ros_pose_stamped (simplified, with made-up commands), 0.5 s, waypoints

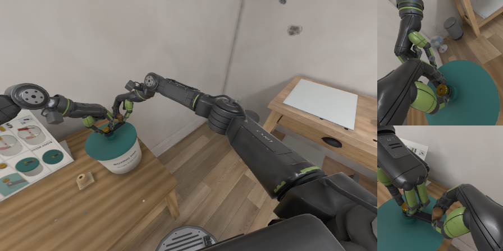R 591 157 232, -30 45 -84, 68 72 15, 15, tips 15 32 124, 25 62 125, 7 61 124, -10 43 56, -22 41 51. L 535 214 232, 0 0 -100, -55 84 0, 20, tips 16 -30 124, 24 -64 125, 6 -66 125, -10 -40 59, -22 -41 53. Base. Camera 103 -18 620, 68 -18 -72, -25 -97 0
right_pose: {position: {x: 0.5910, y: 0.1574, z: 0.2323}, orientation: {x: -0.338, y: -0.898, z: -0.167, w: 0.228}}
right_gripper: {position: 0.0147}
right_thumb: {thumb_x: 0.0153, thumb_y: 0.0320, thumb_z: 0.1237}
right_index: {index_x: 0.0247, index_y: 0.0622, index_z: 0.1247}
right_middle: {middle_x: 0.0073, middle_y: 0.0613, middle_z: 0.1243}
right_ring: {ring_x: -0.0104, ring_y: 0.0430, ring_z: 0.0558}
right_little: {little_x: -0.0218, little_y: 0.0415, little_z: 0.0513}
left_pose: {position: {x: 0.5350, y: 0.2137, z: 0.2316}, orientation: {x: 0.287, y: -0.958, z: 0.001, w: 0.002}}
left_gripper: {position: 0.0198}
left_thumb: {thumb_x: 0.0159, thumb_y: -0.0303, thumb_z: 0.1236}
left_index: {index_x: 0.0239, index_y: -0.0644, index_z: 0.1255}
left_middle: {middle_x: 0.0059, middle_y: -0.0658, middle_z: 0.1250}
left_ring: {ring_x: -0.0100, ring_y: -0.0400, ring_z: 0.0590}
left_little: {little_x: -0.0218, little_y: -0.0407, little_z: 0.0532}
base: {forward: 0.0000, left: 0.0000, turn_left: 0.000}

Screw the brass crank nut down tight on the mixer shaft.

right_pose: {position: {x: 0.5910, y: 0.1577, z: 0.2329}, orientation: {x: -0.338, y: -0.898, z: -0.167, w: 0.228}}
right_gripper: {position: 0.0000}
right_thumb: {thumb_x: 0.0194, thumb_y: 0.0614, thumb_z: 0.1115}
right_index: {index_x: 0.0208, index_y: 0.0456, index_z: 0.1179}
right_middle: {middle_x: 0.0062, middle_y: 0.0495, middle_z: 0.1187}
right_ring: {ring_x: -0.0106, ring_y: 0.0434, ring_z: 0.0554}
right_little: {little_x: -0.0212, little_y: 0.0413, little_z: 0.0519}
left_pose: {position: {x: 0.5370, y: 0.2147, z: 0.2313}, orientation: {x: -0.204, y: -0.979, z: 0.001, w: 0.001}}
left_gripper: {position: 0.0053}
left_thumb: {thumb_x: 0.0148, thumb_y: -0.0388, thumb_z: 0.1219}
left_index: {index_x: 0.0230, index_y: -0.0592, index_z: 0.1244}
left_middle: {middle_x: 0.0059, middle_y: -0.0604, middle_z: 0.1235}
left_ring: {ring_x: -0.0100, ring_y: -0.0410, ring_z: 0.0574}
left_little: {little_x: -0.0216, little_y: -0.0412, little_z: 0.0517}
base: {forward: 0.0001, left: 0.0000, turn_left: 0.000}
